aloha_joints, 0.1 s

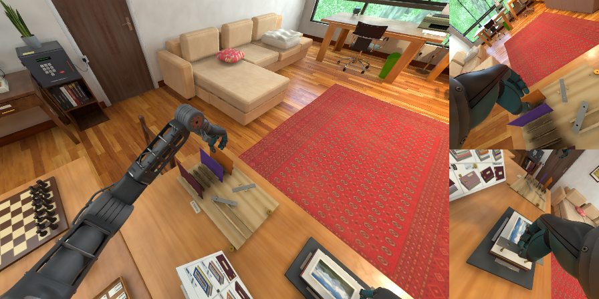R joints 37 90 -74 108 -60 33 109, 373 -395 107, -1 -1 -100, 48 88 -1, 6, tips 15 35 124, 24 54 125, 6 59 125, -10 41 59. L joints 49 28 -28 80 47 -81 -4, 670 231 282, -6 1 -100, -90 44 6, 20, tips 15 -29 124, 24 -64 125, 7 -64 125, -10 -41 65. Torso joints 455. Base. Camera 233 28 817, 62 24 -75, 36 -93 0
[0.860, 0.486, -0.492, 1.393, 0.823, -1.412, -0.074, 0.21, 0.015, -0.029, 0.124, 0.024, -0.064, 0.125, 0.007, -0.064, 0.125, -0.010, -0.041, 0.065, 0.637, 1.574, -1.285, 1.892, -1.051, 0.577, 1.904, 0.06, 0.015, 0.035, 0.124, 0.024, 0.054, 0.125, 0.006, 0.059, 0.125, -0.010, 0.041, 0.059, 0.455, 0.000, 0.000, 0.000]

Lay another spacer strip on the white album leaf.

[0.860, 0.486, -0.491, 1.392, 0.823, -1.412, -0.074, 0.21, 0.015, -0.029, 0.124, 0.023, -0.064, 0.125, 0.007, -0.064, 0.125, -0.010, -0.041, 0.065, 0.628, 1.556, -1.291, 1.875, -1.053, 0.565, 1.915, 0.00, 0.016, 0.040, 0.123, 0.023, 0.052, 0.125, 0.006, 0.057, 0.124, -0.010, 0.041, 0.059, 0.455, 0.000, 0.000, 0.000]
